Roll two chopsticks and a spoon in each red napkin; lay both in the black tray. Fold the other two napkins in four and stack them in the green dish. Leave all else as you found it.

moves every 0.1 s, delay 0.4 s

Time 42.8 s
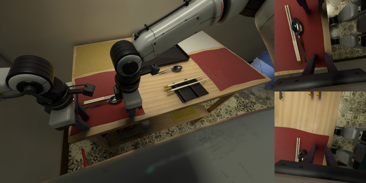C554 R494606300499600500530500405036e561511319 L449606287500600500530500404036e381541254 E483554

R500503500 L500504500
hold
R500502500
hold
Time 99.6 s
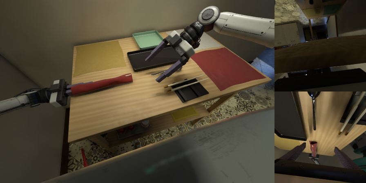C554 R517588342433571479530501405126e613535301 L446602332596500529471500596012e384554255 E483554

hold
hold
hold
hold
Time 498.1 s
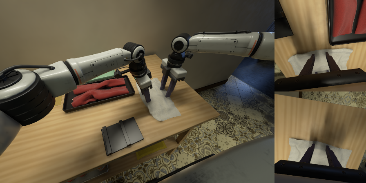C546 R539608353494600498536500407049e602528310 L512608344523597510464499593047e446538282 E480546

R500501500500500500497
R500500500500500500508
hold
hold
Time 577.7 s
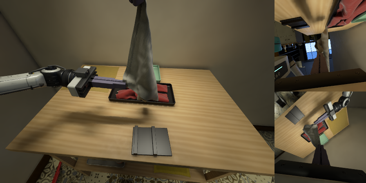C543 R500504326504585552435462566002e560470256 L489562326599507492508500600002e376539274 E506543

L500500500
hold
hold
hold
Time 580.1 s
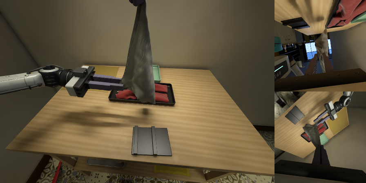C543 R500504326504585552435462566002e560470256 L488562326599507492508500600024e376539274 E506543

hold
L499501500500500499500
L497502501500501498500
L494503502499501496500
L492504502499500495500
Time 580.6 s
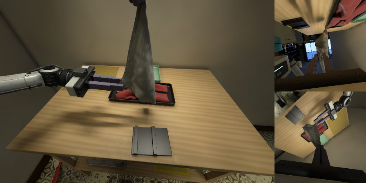C543 R500504326504585552435462566002e560470256 L488562326599507492508500600024e376539274 E506543

L492504502500500494500
L494505502500500493500
L497505503499500493500
L499505503499500494500
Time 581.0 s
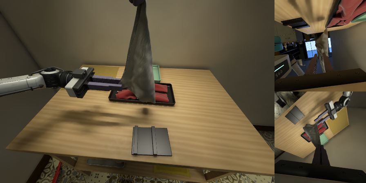C543 R500504326504585552435462566002e560470256 L486563326600503491509500600024e376540274 E506543

L499505503499500494500
L499504503499500494500
L499503503500500496500
L499502502500500497500
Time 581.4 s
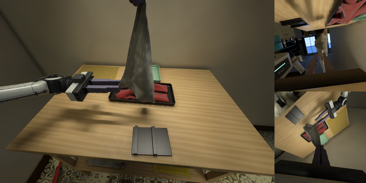C543 R500504326504585552435462566002e560470256 L484565327599492492508500600024e377545275 E506543

hold
hold
hold
hold
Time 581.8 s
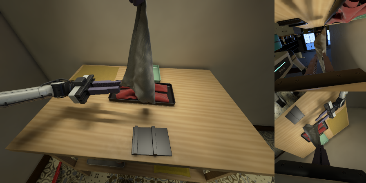C543 R500504326504585552435462566002e560470256 L484567329599485492509500600024e378548277 E506543

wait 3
L502500500
L504501500
L506502500
L505502501
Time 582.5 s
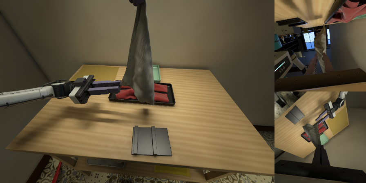C543 R500504326504585552435462566002e560470256 L484567329598485492509500600024e378548277 E506543

L504503501
L503505500
L502506500
L501505500
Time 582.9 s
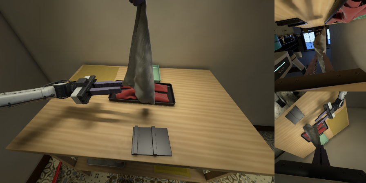C543 R500504326504585552435462566002e560470256 L486567329598485491509500600024e379549278 E506543

hold
hold
hold
hold
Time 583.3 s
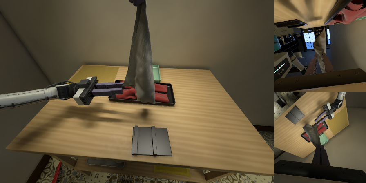C543 R500504326504585552435462566002e560470256 L487569329598485492509500600024e380550278 E506543

hold
hold
hold
hold
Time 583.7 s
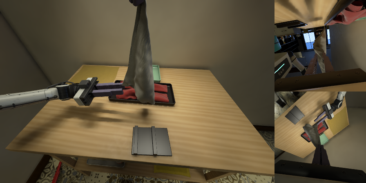C543 R500504326504585552435462566002e560470256 L487570329598485492509500600024e380550279 E506543

hold
hold
L500501501500500500492
L500501502500500500485
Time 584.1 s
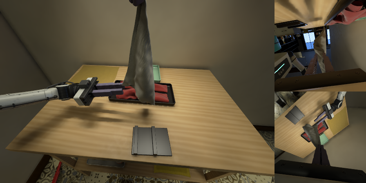C543 R500504326504585552435462566002e560470256 L487570329598485492509500600024e380550279 E506543

L500500502
L500499503500500500476
L501500503
L501500502
L500500501
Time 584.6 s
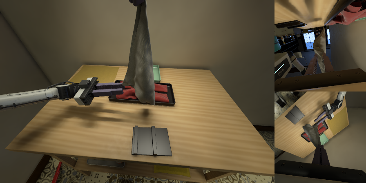C543 R500504326504585552435462566002e560470256 L487570329598485492509500600010e380550279 E506543

hold
hold
hold
hold
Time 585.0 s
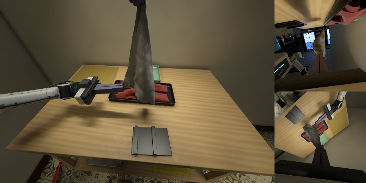C543 R500504326504585552435462566002e560470256 L487570330598485491509500600001e381550279 E506543

hold
L498499500500500501500
L495497500500500503500
L492493499500500505500
L489490499501500507500
L487490499501500508500
L487490499501500509500
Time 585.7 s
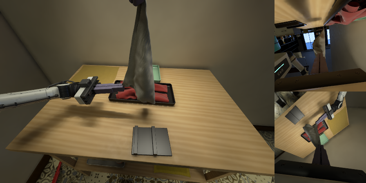C543 R500504326504585552435462566002e560470256 L486569330599486492509500600001e380549279 E506543

L487490498501500509500
L486489499501500509500
L487489499500500508500
L487489499501500508500
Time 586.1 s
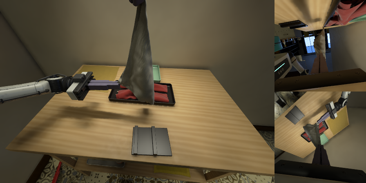C543 R500504326504585552435462566002e560470256 L481565330600497492508500600001e376543274 E506543

L486489498501500508500
L487489498501500509500
L487490499500500508500
L488490499500500507500e498490495
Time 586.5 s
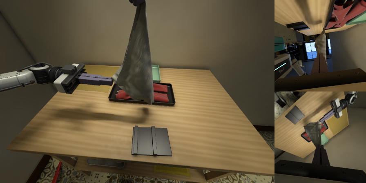C543 R500504326504585552435462566002e560470256 L475561329599510492508500600001e373538270 E506543

L491493500501500506500e499491497
L495495499501500504500
hold
L499499500
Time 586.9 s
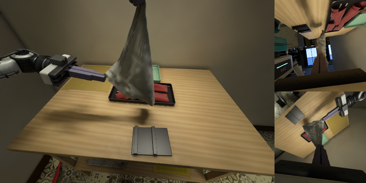C543 R500504326504585552435462566002e560470256 L470556329597522493508500600001e371534266 E506543

hold
hold
hold
hold
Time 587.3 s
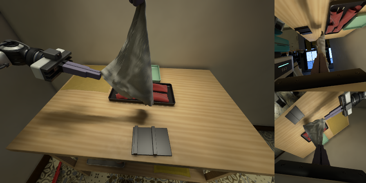C543 R500504326504585552435462566002e560470256 L468554329596527493507500600001e371532265 E506543

hold
hold
hold
hold
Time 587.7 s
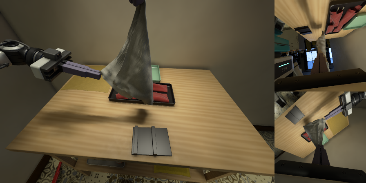C543 R500504326504585552435462566002e560470256 L467554329596527493507500600001e371532265 E506543

hold
hold
hold
hold
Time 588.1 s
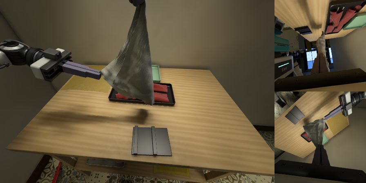C543 R500504326504585552435462566002e560470256 L467554329596527493507500600001e371532266 E506543

hold
R499501499499501501500 L498499499500500501500
R499503498498502503500 L495498499
R498505497497503505500 L490495498501500503500
R497506495496503507500 L486493497502500504500
R495507494496504509500 L484492496502500504500
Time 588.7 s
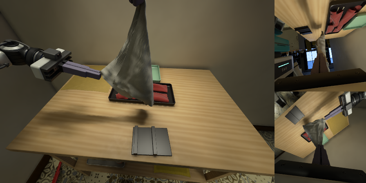C543 R500504326504585552436462567002e560470256 L467554329596527493507500600001e371532265 E506543

R495507494496504509500 L483493496502500504500
R496508495495504509500 L483493497502500505500
R495508494495504509500 L483493497502500505500
R495508494495505509500 L483492496503500505500
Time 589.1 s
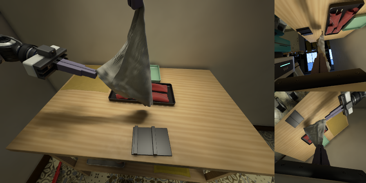C543 R499506324498588548442460571002e563471258 L463552328595531494507498600001e369532262 E506543

R495507494495505509500 L483492496503500505500
R496507495495504509500 L483493496502500505500
R496507495495504509500e511502500 L484493497502500504500
R496508494496504509500 L484493497502500504500
